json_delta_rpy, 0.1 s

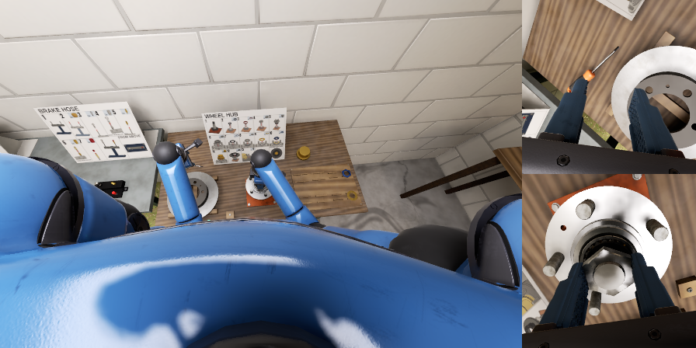R 385 29 145, 1 0 -100, -100 -1 -1, 45. L 425 350 247, 39 16 -91, -77 -48 -41, 44. Base. Camera 88 5 917, 40 3 -92, 8 -100 0

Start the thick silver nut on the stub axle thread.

{"right": {"position": {"x": 0.0, "y": -0.1, "z": 0.0}, "rotation": {"roll": 0.3, "pitch": -0.1, "yaw": -12.3}, "grip": 0.37}}
